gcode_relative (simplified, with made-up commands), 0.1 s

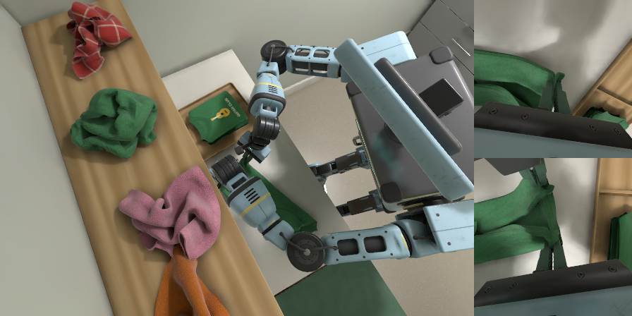R 496 -96 90, 31 15 -94, 64 -77 9, 5. L 590 -18 89, 7 -7 -100, 64 -76 10, 6. Base. Camera 581 237 1044, -5 -34 -94, -99 14 0

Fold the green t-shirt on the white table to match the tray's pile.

T1 G91 G1 X-3.5 Y2.7 Z12.0 A-0.9 B-0.9 C0.0 S2.0
T2 G91 G1 X-2.8 Y2.2 Z12.4 A-0.4 B-1.4 C0.2 S3.8
